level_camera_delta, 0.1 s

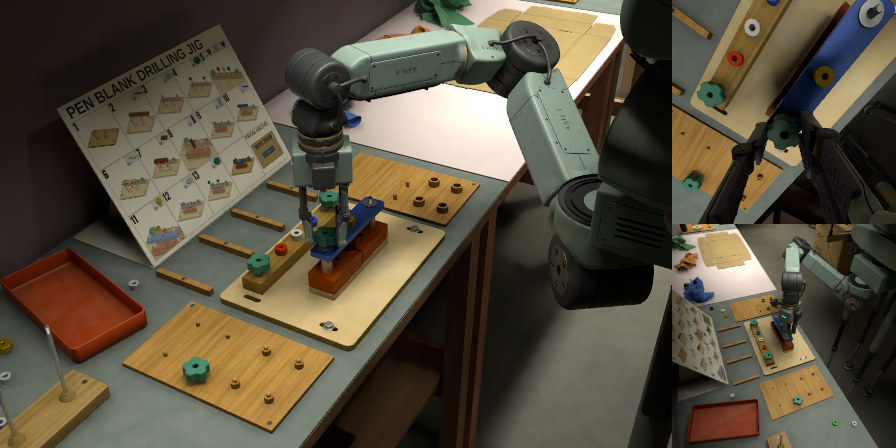R -38 692 1012, 0 100 0, 100 0 8, 34. Base. Camera 1668, -2 56 83, 100 3 0

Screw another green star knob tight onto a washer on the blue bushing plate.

R499501500500500500511 B500500500
